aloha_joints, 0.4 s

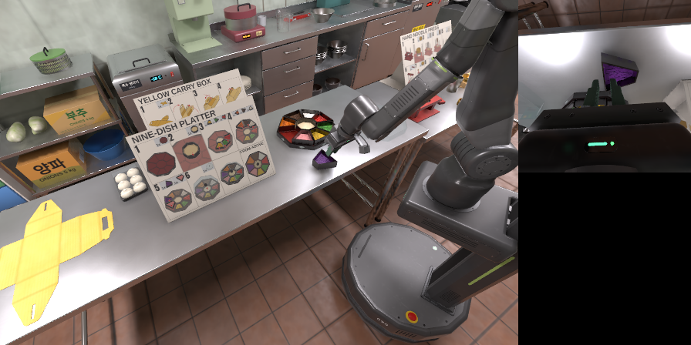R joints -30 28 121 -42 23 -92, 451 102 61, 32 -12 -94, 35 94 0, 20. Torso joints 421. Base. Camera 208 771 670, 47 -50 -72, -78 -63 -7
[-0.523, 0.496, 2.106, -0.733, 0.406, -1.601, 0.18, 0.421, 0.000, 0.000, 0.000]

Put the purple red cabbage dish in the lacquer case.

[-0.481, 0.567, 2.124, -0.906, 0.329, -1.455, 0.18, 0.421, 0.000, 0.000, 0.000]
